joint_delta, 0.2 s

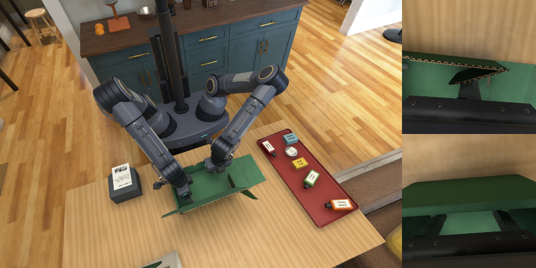R joints -11 37 -4 105 -11 39 -74, 451 -123 16, 0 18 -98, -100 0 0, 90. L joints 5 52 40 101 -47 62 60, 410 21 23, -14 -9 -99, 0 100 -10, 0. Torso joints 429. Base. Camera 849 -153 901, -60 17 -78, 35 93 -6

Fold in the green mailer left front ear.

R507515502494503503494501 L482493498523501489528500 T499 B500500500
